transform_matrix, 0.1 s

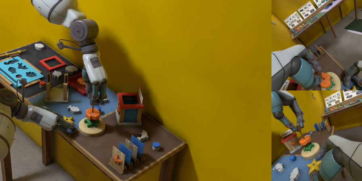R 533 123 18, 72 36 -60, 45 -90 0, 31, tips 22 22 154, 22 93 155, 9 54 93. L 630 79 151, 0 0 -100, -25 97 0, 11, tips 22 -40 153, 34 -72 155, 9 -71 154. Base. Camera 205 -1217 1166, 34 74 -58, 93 -35 10
right matrix: 0.532 0.445 0.720 0.533 0.268 -0.895 0.356 0.123 0.803 0.004 -0.596 0.018; gripper: 0.031; thumb: 0.022 0.022 0.154; index: 0.022 0.093 0.155; middle: 0.009 0.054 0.093
left matrix: -0.968 -0.251 0.002 0.630 -0.251 0.968 0.000 0.079 -0.002 0.000 -1.000 0.151; gripper: 0.011; thumb: 0.022 -0.040 0.153; index: 0.034 -0.072 0.155; middle: 0.009 -0.071 0.154
base: 0.000 0.000 0.000

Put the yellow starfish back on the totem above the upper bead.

right matrix: 0.532 0.446 0.720 0.533 0.272 -0.895 0.354 0.123 0.802 0.007 -0.597 0.017; thumb: 0.019 0.022 0.153; index: 0.021 0.093 0.154
left matrix: -0.968 -0.251 0.002 0.630 -0.251 0.968 0.000 0.079 -0.002 0.000 -1.000 0.148; gripper: 0.000; thumb: 0.022 -0.049 0.151; index: 0.033 -0.066 0.153; middle: 0.008 -0.068 0.152
